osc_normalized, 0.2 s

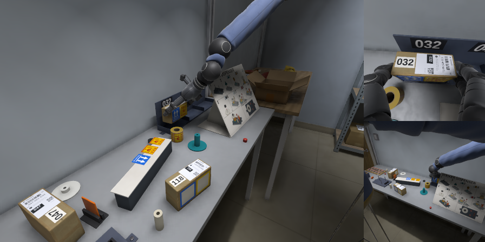R 767 -460 116, 65 -21 -74, -31 -95 0, 135, tips 0 -79 177, 15 79 178, -15 79 178. Base. Camera 487 318 458, 28 -85 -45, -95 -30 -3

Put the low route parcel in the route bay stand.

[0.039, -0.025, -0.072, 0.011, 0.070, -0.012, -0.58, 0.000, 0.000, 0.000, 0.000, 0.000, 0.000, 0.000, 0.000, 0.000, 0.000, 0.000, 0.000]
